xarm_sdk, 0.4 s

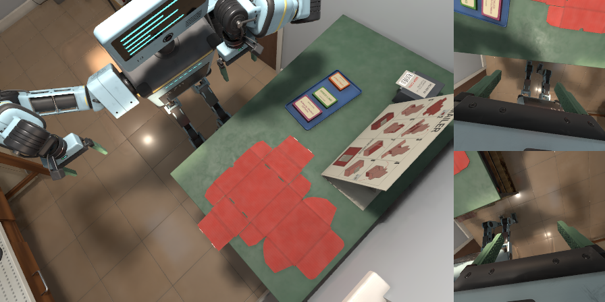R 284 -437 305, 0 0 -100, 0 -100 0, 110. L 329 158 300, 0 0 -100, 0 -100 0, 110. Base. Camera 802 -105 966, -36 7 -93, 58 80 -16
right.set_servo_cartesian([284.2, -436.9, 305.3, -179.9, -0.2, 0.0])
right.set_gripper_position(850)
left.set_servo_cartesian([329.2, 158.1, 299.6, -180.0, 0.0, 0.0])
left.set_gripper_position(850)
base.move(0.0, 0.0, 0.0)

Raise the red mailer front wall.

right.set_servo_cartesian([284.0, -436.3, 305.6, -180.0, -0.2, 0.0])
left.set_servo_cartesian([329.0, 158.8, 299.6, -180.0, 0.0, 0.0])
base.move(4.7, -13.3, 0.1)
